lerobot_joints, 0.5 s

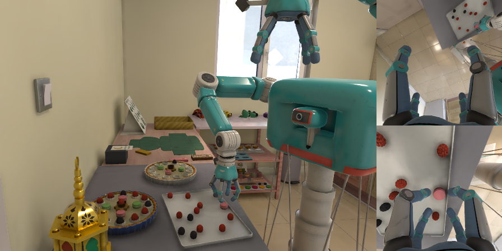R joints 93 33 -110 103 88 -53 -37, 398 -103 813, 0 0 -100, -56 83 0, 47, tips 0 -30 123, 30 0 123, 0 30 123, -30 0 123. L joints 124 43 -87 45 -63 115 -59, 523 219 1296, 0 0 -100, 0 -100 0, 126, tips 0 73 123, 73 0 123, 0 -73 123, -73 0 123. Torso joints 446. Base. Camera 952 605 1272, -47 -85 -21, -88 48 2
{"right_j1.pos": 93.0, "right_j2.pos": 33.3, "right_j3.pos": -110.1, "right_j4.pos": 102.6, "right_j5.pos": 88.1, "right_j6.pos": -53.2, "right_j7.pos": -37.2, "right_grip.pos": 37, "right_thumb_x.pos": 0.0, "right_thumb_y.pos": -30.2, "right_thumb_z.pos": 122.9, "right_index_x.pos": 30.4, "right_index_y.pos": 0.0, "right_index_z.pos": 123.4, "right_middle_x.pos": 0.0, "right_middle_y.pos": 30.4, "right_middle_z.pos": 123.1, "right_ring_x.pos": -30.4, "right_ring_y.pos": 0.0, "right_ring_z.pos": 123.2, "left_j1.pos": 123.9, "left_j2.pos": 43.1, "left_j3.pos": -87.2, "left_j4.pos": 44.5, "left_j5.pos": -62.7, "left_j6.pos": 114.8, "left_j7.pos": -59.0, "left_grip.pos": 100, "left_thumb_x.pos": 0.0, "left_thumb_y.pos": 72.7, "left_thumb_z.pos": 123.1, "left_index_x.pos": 72.8, "left_index_y.pos": 0.0, "left_index_z.pos": 123.1, "left_middle_x.pos": 0.0, "left_middle_y.pos": -72.8, "left_middle_z.pos": 123.1, "left_ring_x.pos": -72.8, "left_ring_y.pos": 0.0, "left_ring_z.pos": 123.1, "t1.pos": 445.9, "forward.pos": 0.0, "left.pos": 0.0, "turn_left.pos": 0.0}

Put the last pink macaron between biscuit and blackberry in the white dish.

{"right_j1.pos": 90.5, "right_j2.pos": 31.8, "right_j3.pos": -110.9, "right_j4.pos": 100.4, "right_j5.pos": 86.1, "right_j6.pos": -52.0, "right_j7.pos": -37.2, "right_grip.pos": 30, "right_thumb_x.pos": 0.0, "right_thumb_y.pos": -26.2, "right_thumb_z.pos": 122.9, "right_index_x.pos": 25.4, "right_index_y.pos": 0.0, "right_index_z.pos": 123.4, "right_middle_x.pos": 0.0, "right_middle_y.pos": 25.9, "right_middle_z.pos": 123.1, "right_ring_x.pos": -25.9, "right_ring_y.pos": 0.0, "right_ring_z.pos": 123.2, "left_j1.pos": 123.9, "left_j2.pos": 43.1, "left_j3.pos": -87.2, "left_j4.pos": 44.5, "left_j5.pos": -62.7, "left_j6.pos": 114.8, "left_j7.pos": -59.0, "left_grip.pos": 100, "left_thumb_x.pos": 0.0, "left_thumb_y.pos": 72.7, "left_thumb_z.pos": 123.1, "left_index_x.pos": 72.8, "left_index_y.pos": 0.0, "left_index_z.pos": 123.1, "left_middle_x.pos": 0.0, "left_middle_y.pos": -72.8, "left_middle_z.pos": 123.1, "left_ring_x.pos": -72.8, "left_ring_y.pos": 0.0, "left_ring_z.pos": 123.1, "t1.pos": 445.9, "forward.pos": 0.0, "left.pos": 0.0, "turn_left.pos": 0.0}
